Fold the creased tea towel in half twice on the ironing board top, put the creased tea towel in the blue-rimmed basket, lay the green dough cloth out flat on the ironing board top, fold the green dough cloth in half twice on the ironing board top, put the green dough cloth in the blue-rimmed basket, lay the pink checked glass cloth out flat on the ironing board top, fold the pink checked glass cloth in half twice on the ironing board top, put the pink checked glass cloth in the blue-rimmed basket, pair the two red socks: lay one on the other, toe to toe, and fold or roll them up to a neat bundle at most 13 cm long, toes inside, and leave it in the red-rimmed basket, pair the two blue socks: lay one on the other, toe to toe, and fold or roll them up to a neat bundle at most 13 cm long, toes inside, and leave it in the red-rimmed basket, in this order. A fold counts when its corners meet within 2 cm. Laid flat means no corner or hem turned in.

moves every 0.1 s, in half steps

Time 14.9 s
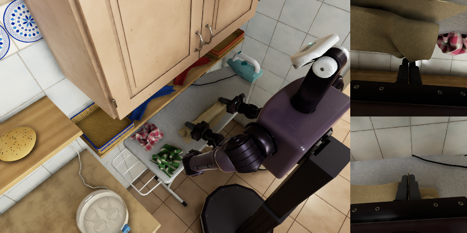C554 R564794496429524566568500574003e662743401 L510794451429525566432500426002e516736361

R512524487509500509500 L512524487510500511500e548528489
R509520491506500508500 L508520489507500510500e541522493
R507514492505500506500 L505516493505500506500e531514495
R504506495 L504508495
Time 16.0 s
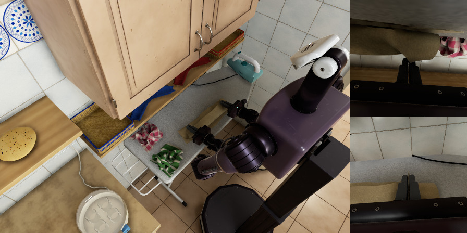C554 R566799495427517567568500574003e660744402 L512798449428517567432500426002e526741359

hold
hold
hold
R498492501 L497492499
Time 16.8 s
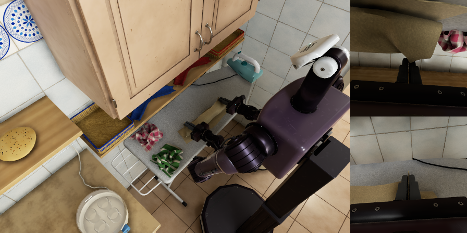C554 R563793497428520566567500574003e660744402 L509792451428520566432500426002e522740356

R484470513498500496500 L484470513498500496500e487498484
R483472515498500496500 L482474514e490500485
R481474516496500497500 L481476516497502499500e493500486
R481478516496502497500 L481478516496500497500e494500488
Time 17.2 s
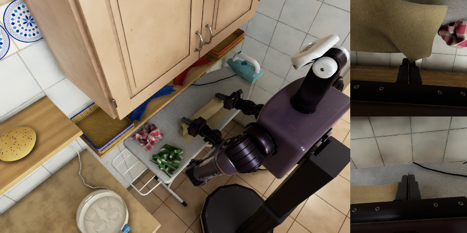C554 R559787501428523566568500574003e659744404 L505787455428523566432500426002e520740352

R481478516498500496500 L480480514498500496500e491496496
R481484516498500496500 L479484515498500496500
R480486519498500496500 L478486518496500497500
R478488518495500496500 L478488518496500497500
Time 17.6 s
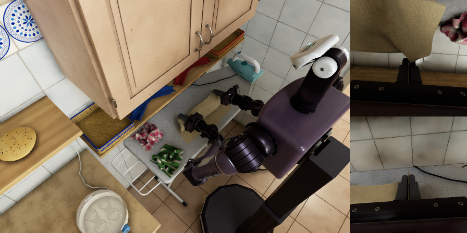C554 R554784506429527565568500574003e656745408 L500783460429526565432500426002e518739352

R475488522 L477488521496500497500
R475490522498500496500 L475490522495500496500
R475492522498500496500 L473492523
R475494522496500497500 L474494520498502496500
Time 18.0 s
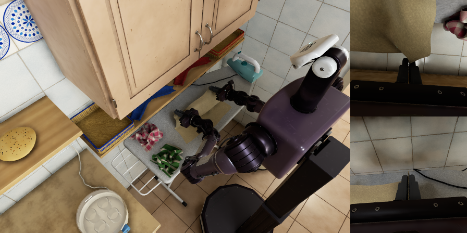C554 R548783511430530565568500574003e651747413 L494782465430530564432500426002e515737354

R477498521496500497500 L477498521498502496500
R476502519498500496500 L476502519498500496500
R477506521 L476508519e496492518
R477510521499500498500 L477510521497500499500
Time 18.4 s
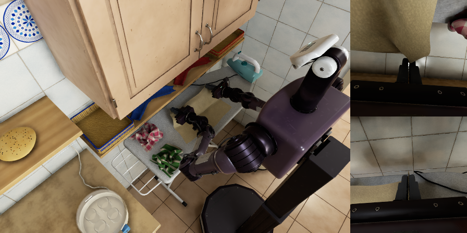C554 R542784516430532564567500574003e645747418 L489783470430532564432500426002e514736356

R479514520496500497500 L479512520496500497500
R483512515 L482514514
R488508508 L488510508
R495504503 L495504503
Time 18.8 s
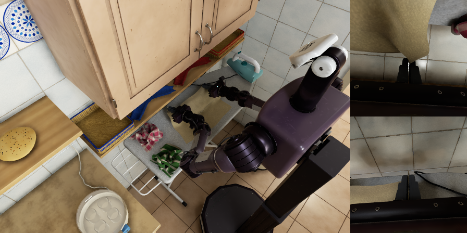C554 R539787520430534563567500574003e640747422 L485786474431534564432500426002e515735359

L499498498
hold
hold
hold
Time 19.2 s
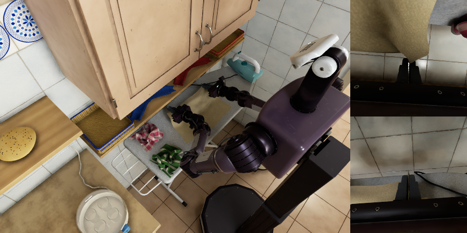C554 R539787519430534563567500574003e640747422 L485786473431534564432500426002e515735360

hold
hold
hold
hold
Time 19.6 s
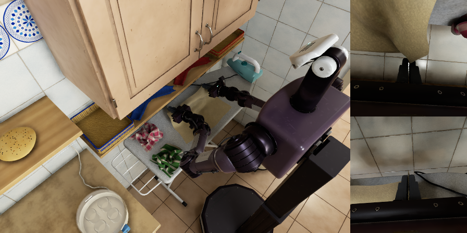C554 R539787520430534563567500574003e640747422 L485786474431534564432500426002e515735360

hold
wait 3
R501500497 L501500497
R503506496 L503506496
R506512495 L505512493
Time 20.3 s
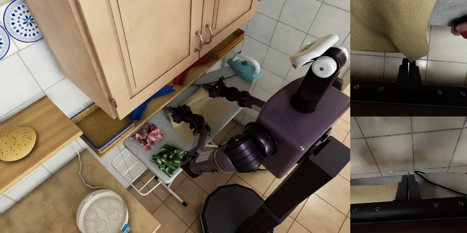C554 R539787519430534563567500574003e640747422 L485787473431534564432500426002e515736360

R509516491 L509514491
R512516489 L511516490
R512514487 L512516487
R512512489 L513514486
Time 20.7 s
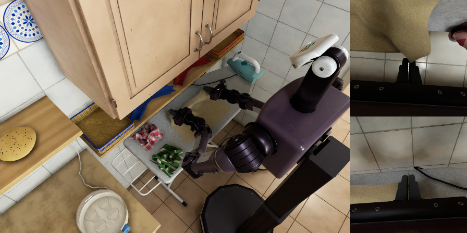C554 R541791517431534563567500574003e641747421 L487791472431534564432500426002e517737359

R513510486 L515510486
R515508486 L514508484
R517506485 L514508484
R517504485 L516508483
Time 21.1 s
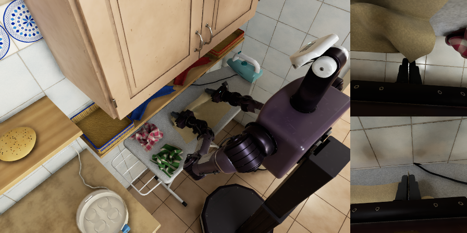C554 R544794515430534563567500574003e644747419 L490793469431534564432500426002e519738358

R518504482 L520506481
R520504481 L518504482e497502495
R518502482 L516502483e495500496
R513498486 L515500486
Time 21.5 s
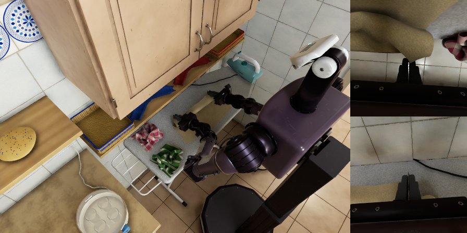C554 R548795511431534563567500574003e647747415 L494794465431534564432500426002e519739356

R507498492 L509500491
hold
R502500499
hold
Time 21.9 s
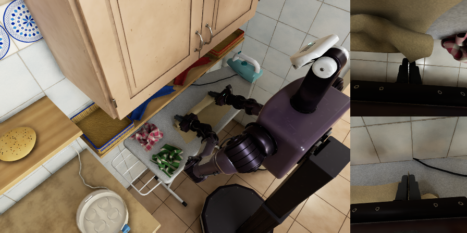C554 R549795510430534563567500574003e648747415 L495795464431534564432500426002e519739356

hold
hold
R501496497
hold
R503498496
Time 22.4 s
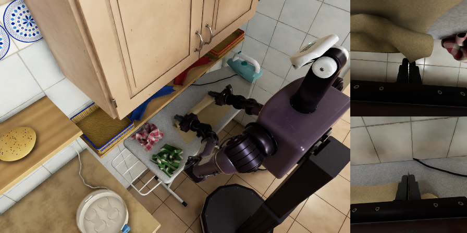C554 R549795510430534563567500574003e648747415 L495795464431534564432500426002e519739356

hold
hold
hold
R503506496499500498500 L504504494499500498500
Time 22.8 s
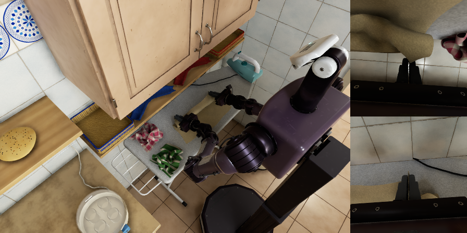C554 R549795510431534563567500574003e648747414 L495795464431534564432500426002e519739356

R506514495 L505512493
R509518491498500496500 L508518489497500499500
R510520488 L510518488496500497500
R512518487498502496500 L512516489496500497500
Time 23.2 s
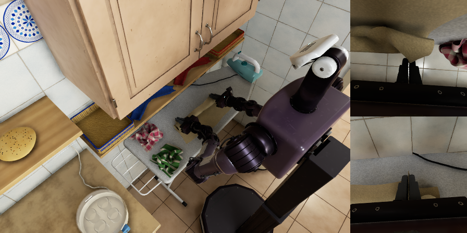C554 R551799508431536563568500574003e649747414 L497799462431537563433500426002e520740355

R513514486496502497500 L513514486496500497500
R513510486496500497500 L515512486
R514506488 L515508486499502498500
R515502486 L515504486
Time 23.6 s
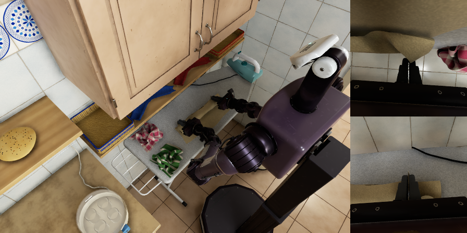C554 R554802506432539562568500574003e651747412 L500802460432539563432500427002e522740354

R516502483 L514500484
R517500485 L516500483
R519500484 L518502482
R518500482 L518500482
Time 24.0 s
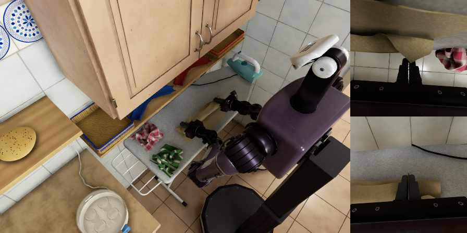C554 R558802502432539562568500574003e654746409 L504802456432539563432500427002e522741352

R520502481 L517500480
R517498485 L516500483
R513498486 L513500486
R508498494 L507498492
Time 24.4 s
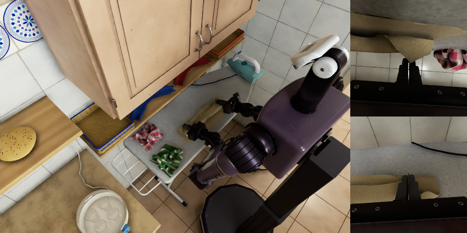C554 R561802499432539562568500574003e657745406 L507802453432539563432500427002e524742350

hold
hold
hold
hold
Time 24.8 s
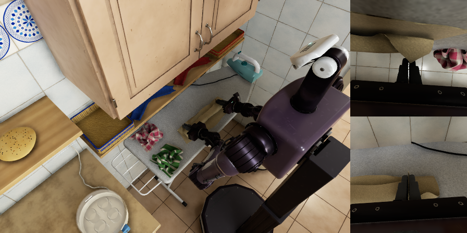C554 R561802499432539562568500574003e657745406 L507802453432539563432500427002e524742350

hold
hold
R503490496501500502500 L503490496e493496504
R503478496504500503500 L504478494501500502500e490496503
R503466496504500503500 L504466494505500504500e490496498
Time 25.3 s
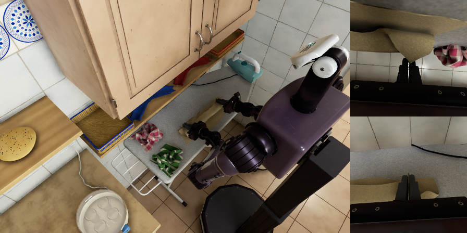C554 R561799499432537563568500574003e658745405 L507799453432538563432500427002e522741350

R504458495505500504500 L507460492505500506500
R506452495505500506500 L507452492505500506500
R504448495506500508500 L507448492505500506500
R504444495508500507500 L507446492506500508500
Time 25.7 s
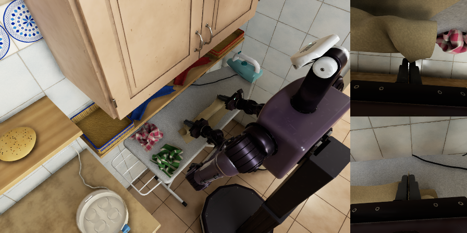C554 R562789498430531564568500574003e662743403 L509788452431532565432500427002e520741348

R505446497507500505500 L508446494508498507500e508506489
R505446497505500506500 L508446494508498507500e516510483
R505446497506500508500 L510446493506500508500e516508483
R505444497508500507500 L510446493506500508500e516506483
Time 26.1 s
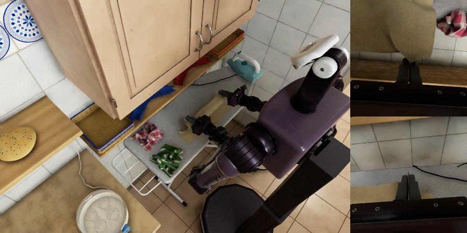C554 R563777498428525565567500574003e665742401 L511776451429525566432500426002e523742345

R504444498508500507500 L508446494506500508500e516506483
R504444500506500508500 L508446494506500508500e517508485
R506444499505500506500 L508446494506500508500e519508484
R506444499505502506500 L509444495506500508500e521506485
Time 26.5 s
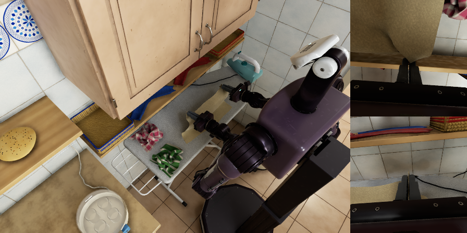C554 R564764498427518566567500574003e668741399 L513765450428518567432500427002e527744341

R506444499506502508500 L511444495507500505500e522506486
R505448497508500507500 L508446494507500505500e522506486
R504448498507500505500 L507446496506500508500e523508488
R503448501505500506500 L506448499506500508500e523506493
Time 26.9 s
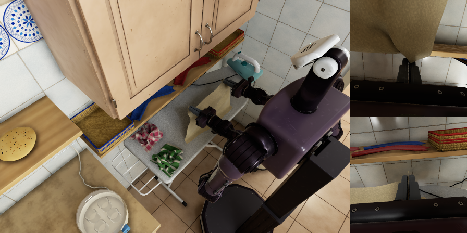C554 R565753498427511567568500574003e670740398 L515753449427511567432500426002e532745338

R504450503505500504500 L504450500505500506500e525506492
R497448508504500503500 L498448505e531506495
R489446514 L495448512e538508499
R483450524 L490452516e535506507
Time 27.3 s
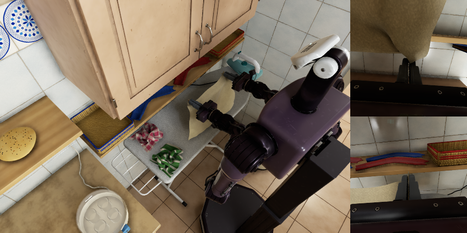C554 R564741501427509567568500574003e669740400 L514741452427509567432500426002e539747337

R479460529 L486460521
R475474531 L482476522
R475490531 L478490523
R473496532 L476496523
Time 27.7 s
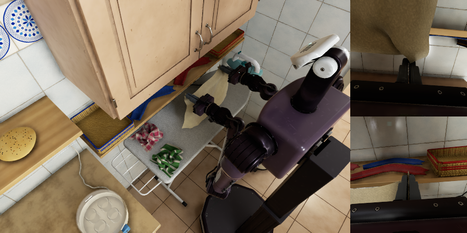C554 R558737509427509567568500574003e664743408 L510737458427508567432500426002e540747341

R472496532 L473496527
R471496531 L472498530
R472498530 L472500530
R477498525 L478500523
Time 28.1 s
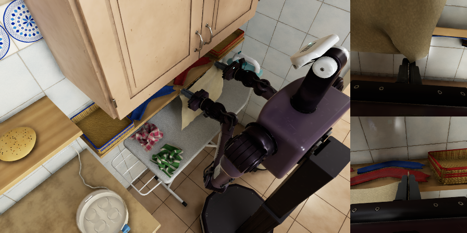C554 R552737516427509567568500574003e657745416 L504737465427508567432500426002e539746347

R482498518 L483498515
R490496507 L490498507
hold
R503498496
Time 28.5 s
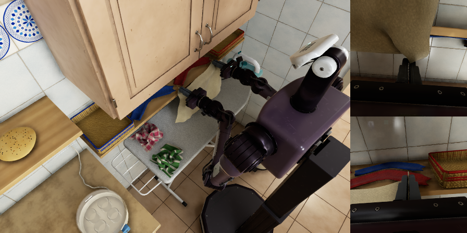C554 R550737518427509567568500574003e654745419 L502737467427509568432500426002e538746349

hold
hold
hold
hold
